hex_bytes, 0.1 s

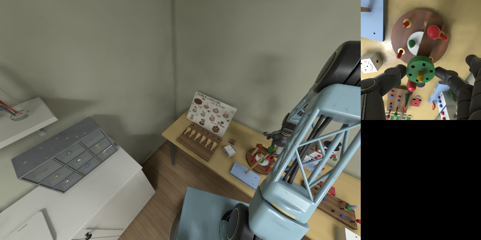R 655 760 423, 14 99 -4, 44 -2 90, 53, tips 0 -40 176, 30 94 176, 0 37 178, -30 95 177. Base. Camera 1759, 0 73 68, 100 0 0

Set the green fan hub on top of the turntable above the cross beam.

80280180D800800800C02800800800800800800800800800800800800800800800
